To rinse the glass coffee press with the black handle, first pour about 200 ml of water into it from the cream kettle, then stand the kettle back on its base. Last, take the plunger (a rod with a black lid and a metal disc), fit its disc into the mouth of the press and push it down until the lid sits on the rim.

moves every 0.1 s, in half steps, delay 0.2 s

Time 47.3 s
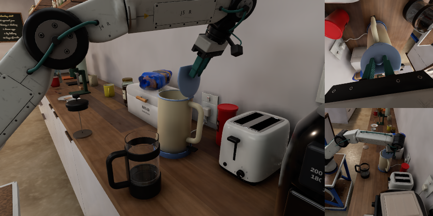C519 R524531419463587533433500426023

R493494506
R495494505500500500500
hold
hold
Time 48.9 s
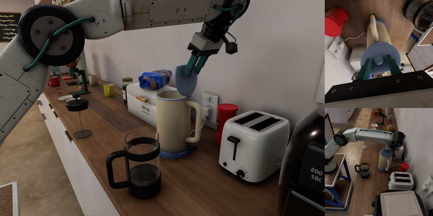C519 R521531421464588532433500426044

R523456456478500476540
R517454445473502471540
R478470437476506475540
R438494432482508482540
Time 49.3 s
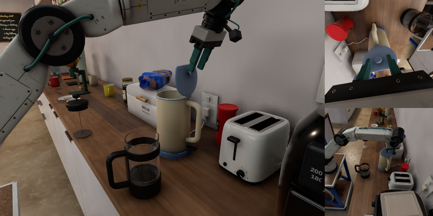C519 R525525416474594524433500426044

R414506427484510485500
R406512426484512485500
R400516428482512483500
R400522434477512480500
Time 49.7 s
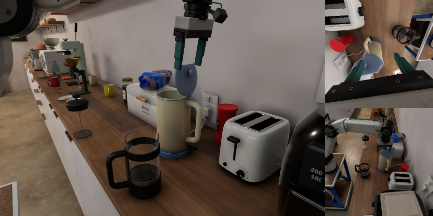C519 R514522401489599510429500430086

R411542466466512475500
R423560505452514468500
R433570529445514463500
R435568533444512461500
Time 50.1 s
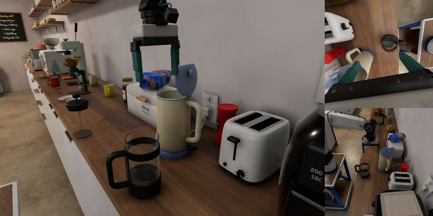C519 R493528388506600492422500437110

R437570532445512463500
R439570532447512463500
R457582520447510464500
R480598504448510468500
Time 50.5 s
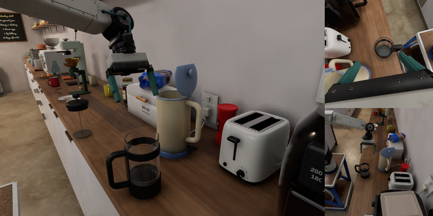C519 R478544395530582451416498446110

R497610495448508470500
R504608489451506474500
R506598489458504478500
R508586488468504485500
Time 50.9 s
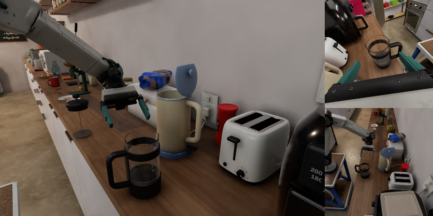C519 R473565397542547422412500452110

R506564490479502490500
R504544491489500494500
R503522493
R502508498
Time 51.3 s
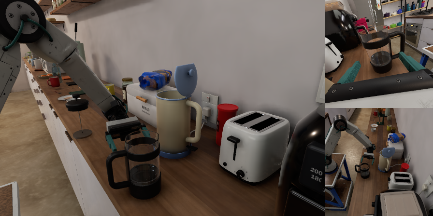C519 R474584395544520413411500455110

R500500500500500500500
R500500500
hold
R505502487
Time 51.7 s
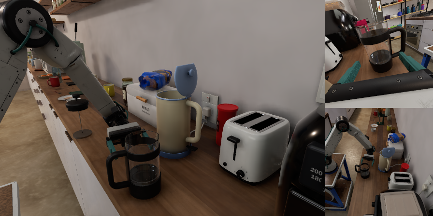C519 R475587394545517412411500454110

R512504473500498500500
R517504464
R518504459
R520506459
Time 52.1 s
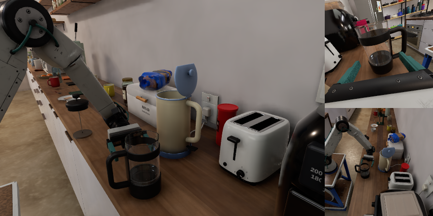C519 R476587391545517413411500454110

R520508461
R520508461
R520506463
R517506468
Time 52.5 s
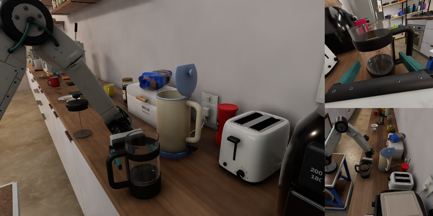C519 R480589382546517413411500454110

R513506475
R509504484
hold
hold
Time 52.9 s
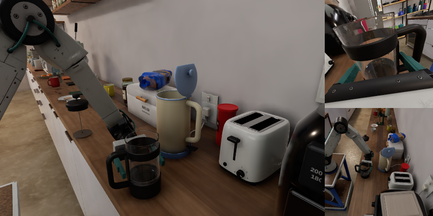C519 R484590375546517413411500454110

hold
R500498500500500500460
R500498500500500500460
R500500500500500500460
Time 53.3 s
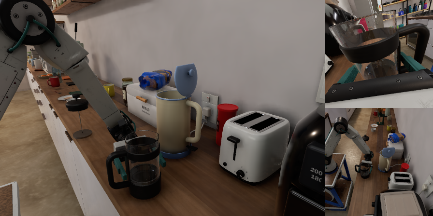C519 R484590374546517413411500454110

hold
hold
R500500500500498500490
R500500500500500500490
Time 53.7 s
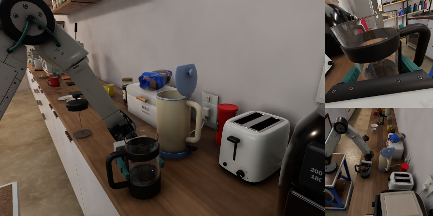C519 R485590374545517413411499454095

R500500500500500500490
hold
hold
hold
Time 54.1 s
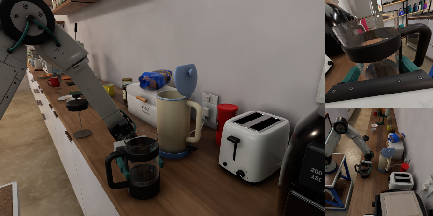C519 R484590374546517413411499454095

hold
R500488500
R500476500
R498462502
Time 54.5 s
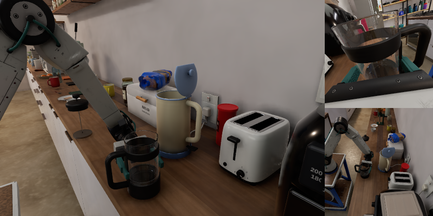C519 R484590374546517413411499454095

R496454509498496502500
R491450523493492508500
R487452536488490513500
R485450544487486515500
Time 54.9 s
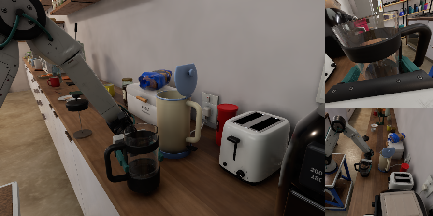C519 R484583375547518413412499452095

R484448547485484518500
R482448547485484518500
R482448549485484518500
R482448549485484518500
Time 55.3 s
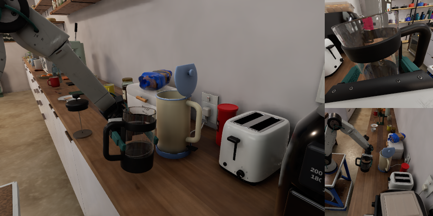C519 R481573384553516417418484445095

R482450549485484518500
R484450547485486518500
R487450544483488518500
R497454533482492520500
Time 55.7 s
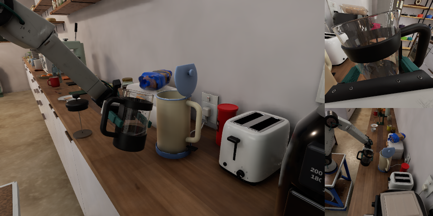C519 R477562395561515422429466438095

R507460521482496520500
R511462514480498519500
R513462513480500519500
R513462513480500519500
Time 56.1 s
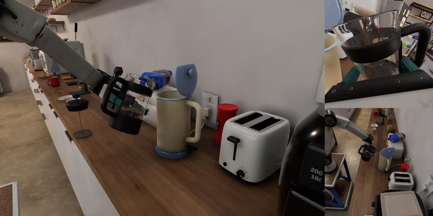C519 R476552403563515424440448439095

R513462513480500519500
R515468513480500519500
R516474515480500519500
R516478515480500519500
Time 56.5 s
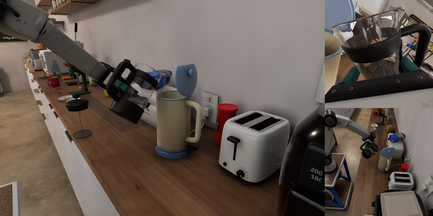C519 R479544406561513422449431449095

R514480515481498516500
R511482512485498514500
R510484510487500513500
R508488508488500511500
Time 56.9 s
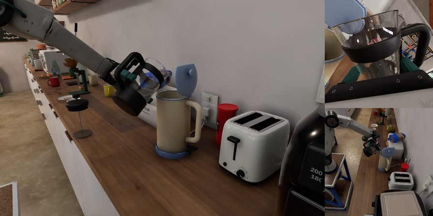C519 R482540409560510421460418460095

R506492507491500506500
hold
hold
hold
